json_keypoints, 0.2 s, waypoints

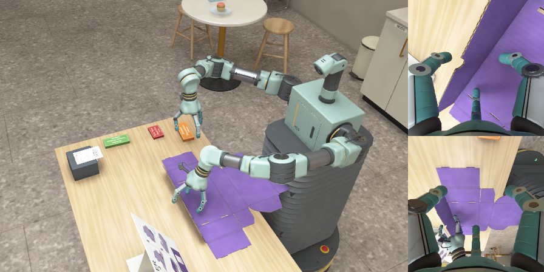R 525 -251 971, 0 17 -98, -87 49 9, 115, tips 0 -65 147, 57 33 147, -57 33 146. L 667 17 844, 41 0 -91, -46 -86 -20, 101, tips 0 54 145, 49 -29 147, -56 -31 148. Base. Camera 1102 959 2127, -35 -66 -67, -90 44 4
{"right": {"points": [524.9, -272.1, 1089.3, 583.4, -284.3, 965.3, 466.6, -218.3, 976.8], "thumb": [0.0, -65.1, 146.6], "index": [56.6, 32.8, 146.7], "middle": [-56.6, 32.7, 146.4]}, "left": {"points": [617.7, 17.0, 953.5, 638.7, -35.7, 831.7, 694.5, 68.7, 856.1], "thumb": [0.0, 54.4, 144.7], "index": [49.2, -28.9, 146.8], "middle": [-55.7, -31.1, 148.2]}, "base": [0.0, 0.0, 0.000]}

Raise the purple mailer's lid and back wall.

{"right": {"points": [525.0, -272.3, 1089.2, 583.6, -284.6, 965.2, 466.3, -218.4, 976.9], "thumb": [0.0, -65.0, 147.2], "index": [57.0, 33.1, 146.4], "middle": [-56.7, 32.6, 146.3]}, "left": {"points": [612.2, 17.3, 978.1, 634.3, -33.2, 856.8, 687.7, 66.7, 880.1], "thumb": [0.0, 49.8, 146.4], "index": [44.2, -25.9, 146.8], "middle": [-55.7, -32.1, 147.2]}}
